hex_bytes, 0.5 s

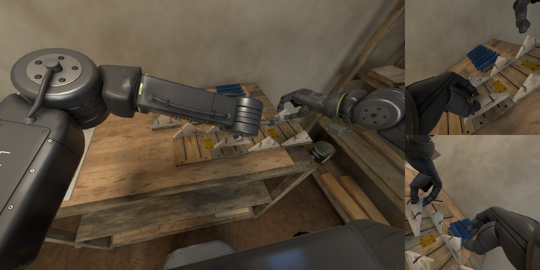R 257 325 365, -24 91 34, -53 -42 74, 17, tips 13 25 104, 20 54 105, 6 54 105, -8 34 55, -18 33 50. L 103 384 325, 16 99 3, 19 0 -98, 7, tips 12 -29 104, 21 -48 105, 5 -49 105, -8 -35 48, -18 -35 44. Base. Head -11 50. Camera 525, 0 77 64, 100 0 0

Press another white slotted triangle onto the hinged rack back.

800800800800800800CAF8008008008008008008008008008008008008008008007CD8059247F58127FBFFF800800800800800800800800800800800800800800800800800800800800
